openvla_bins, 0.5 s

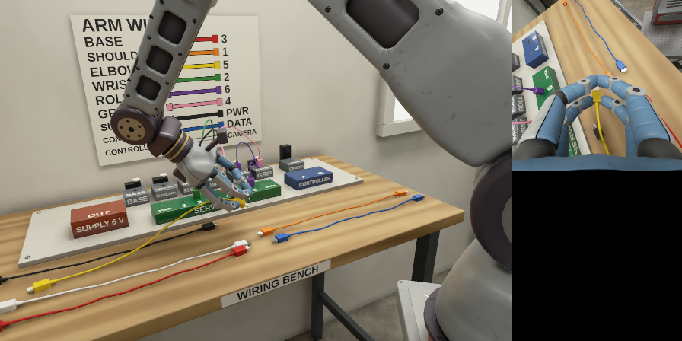R -33 51 717, 69 58 43, 3 58 -82, 0, tips 18 -3 145, 18 6 145, -18 12 145, -18 -13 145. Camera 376, -4 -94 -34

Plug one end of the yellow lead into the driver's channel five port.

143 118 136 147 151 192 0 128 128 128 128 128 128 128 128 128 128 128 128
